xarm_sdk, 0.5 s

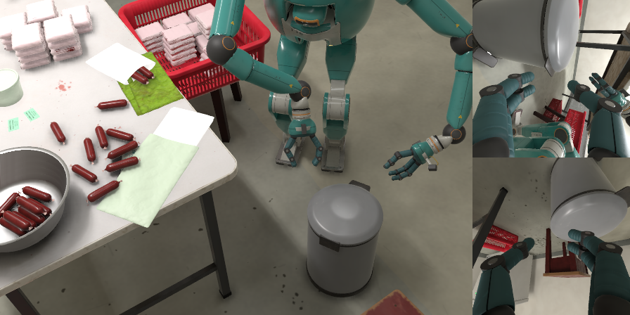R 491 43 486, 55 16 -82, -32 95 -3, 52, tips 0 -36 146, 12 34 147, -12 34 147. L 410 329 410, 44 -77 -46, 24 -39 89, 52, tips 0 35 145, 12 -34 146, -12 -33 147. Camera 1682 236 1848, -63 -23 -74, -25 96 -8
right.set_servo_cartesian([491.2, 43.5, 486.3, -178.2, 35.2, -160.4])
right.set_gripper_position(353)
right.move_thumb(0.0, -35.5, 145.6)
right.move_index(11.5, 34.3, 146.8)
right.move_middle(-11.5, 33.7, 146.9)
left.set_servo_cartesian([410.2, 328.7, 410.1, 117.3, 0.6, 29.7])
left.set_gripper_position(348)
left.move_thumb(0.0, 34.9, 145.2)
left.move_index(11.5, -34.2, 146.4)
left.move_middle(-11.5, -33.5, 146.6)

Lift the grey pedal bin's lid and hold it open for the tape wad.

right.set_servo_cartesian([491.2, 43.6, 486.2, -178.2, 35.2, -160.4])
right.set_gripper_position(355)
right.move_thumb(0.0, -35.9, 145.9)
right.move_index(11.5, 34.7, 146.9)
right.move_middle(-11.5, 33.3, 146.9)
left.set_servo_cartesian([407.5, 338.7, 423.2, 117.1, 0.7, 29.6])
left.set_gripper_position(355)
left.move_thumb(0.0, 35.4, 145.0)
left.move_index(11.5, -34.5, 146.3)
left.move_middle(-11.5, -33.8, 146.7)
